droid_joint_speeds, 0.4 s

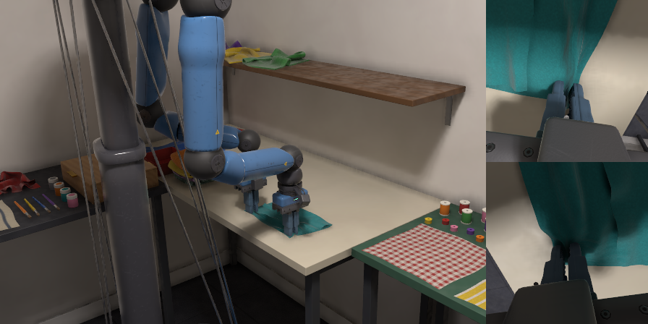R joints -24 -12 93 0 -81 -78, 324 -104 13, 0 0 -100, 98 21 0, 9. L joints -32 -17 97 0 -80 -44, 280 91 13, 0 0 -100, -97 -25 0, 10. Torso joints 782. Base. Camera -301 -1428 766, 32 88 -34, 93 -36 -5

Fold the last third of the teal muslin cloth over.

[0.00, 0.00, -0.01, 0.00, 0.01, 0.00, 0.96, 0.00, 0.01, -0.01, 0.00, -0.01, 0.00, 0.95, 0.000, 0.000, 0.000, 0.000]
